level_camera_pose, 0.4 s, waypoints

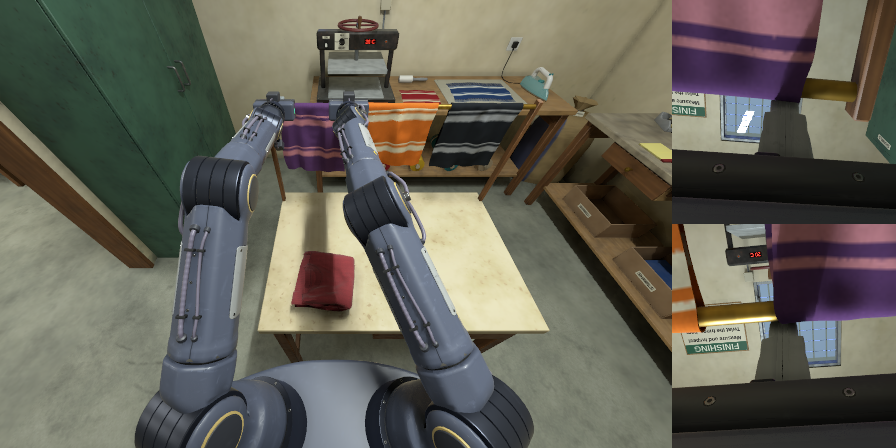R 36 360 808, 1 17 99, -100 0 1, 0. L -174 360 808, 1 17 99, -100 0 1, 0. Base. Head 0 50. Camera 1600, 0 77 64, 100 0 0
R509590452501517599400500501000 L457590452501517599400500501000 B500500500 E500500

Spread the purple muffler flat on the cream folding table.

R507590452500517599400500500000 L458590452500517599400500500000
